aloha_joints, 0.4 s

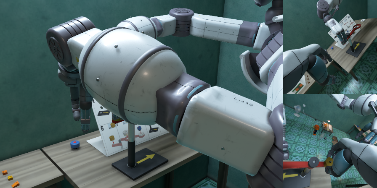R joints 122 -1 -103 80 -45 62 111, 562 313 268, 1 0 -100, -71 70 -1, 31, tips 21 32 153, 34 84 155, 9 82 154. L joints 147 103 -110 113 106 -73 -30, 505 549 340, 0 0 -100, -76 64 0, 60, tips 21 -18 153, 34 -98 155, 9 -99 154. Torso joints 476. Camera 33 1043 627, 48 -82 -31, -86 -51 1
[2.568, 1.801, -1.913, 1.972, 1.854, -1.270, -0.516, 0.50, 0.021, -0.018, 0.153, 0.034, -0.098, 0.155, 0.009, -0.099, 0.154, 2.135, -0.010, -1.791, 1.393, -0.778, 1.078, 1.939, 0.26, 0.021, 0.032, 0.153, 0.034, 0.084, 0.155, 0.009, 0.082, 0.154, 0.476]

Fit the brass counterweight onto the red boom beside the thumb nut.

[2.568, 1.801, -1.913, 1.972, 1.854, -1.270, -0.516, 0.50, 0.022, -0.018, 0.153, 0.034, -0.098, 0.155, 0.009, -0.099, 0.154, 2.136, -0.011, -1.792, 1.393, -0.779, 1.078, 1.940, 0.33, 0.021, 0.027, 0.153, 0.034, 0.090, 0.155, 0.009, 0.090, 0.154, 0.476]
